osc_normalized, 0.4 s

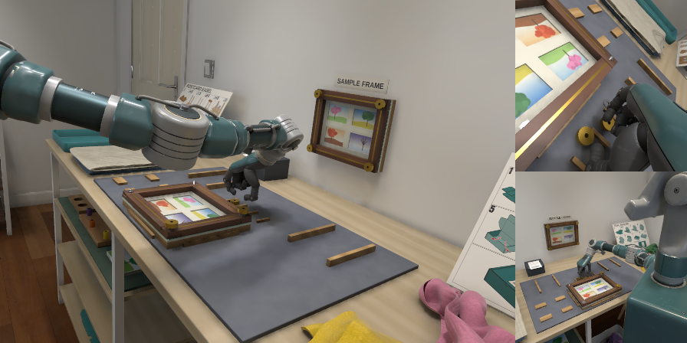R 594 -386 843, 0 1 -100, 23 97 1, 18, tips 17 23 107, 17 70 107, 6 43 74, -10 40 66, -21 39 59. Base. Camera -231 -837 1188, 86 43 -27, 47 -88 10

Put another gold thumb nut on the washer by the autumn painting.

[-0.002, -0.001, -0.039, 0.000, 0.000, 0.000, 0.62, 0.000, 0.000, 0.000, 0.000, 0.000, 0.000, 0.000, 0.000, 0.000, 0.000, 0.000, 0.000, 0.000, 0.000, 0.000, 0.000, 0.000, 0.000]
